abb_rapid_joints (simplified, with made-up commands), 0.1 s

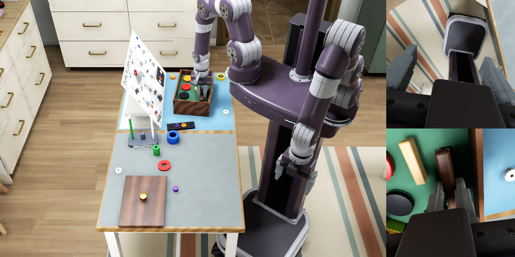R joints 110 26 74 73 -6 9 46, -41 -449 897, 0 4 -100, -49 87 4, 17. L joints 1 30 -10 140 0 21 -1, 350 193 1118, 0 0 -100, 0 -100 0, 94. Torso joints 882. Base. Camera 1207 443 2190, -57 -43 -70, -60 80 0
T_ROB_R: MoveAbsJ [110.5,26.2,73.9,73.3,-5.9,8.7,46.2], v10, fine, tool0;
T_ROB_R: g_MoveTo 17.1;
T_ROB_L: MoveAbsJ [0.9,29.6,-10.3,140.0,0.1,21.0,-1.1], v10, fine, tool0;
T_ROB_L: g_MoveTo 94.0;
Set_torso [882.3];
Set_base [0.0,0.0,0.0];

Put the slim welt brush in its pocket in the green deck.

T_ROB_R: MoveAbsJ [111.1,26.0,74.6,74.6,-3.4,5.1,43.0], v60, fine, tool0;
T_ROB_R: g_MoveTo 11.0;
Set_base [-0.1,0.0,0.0];
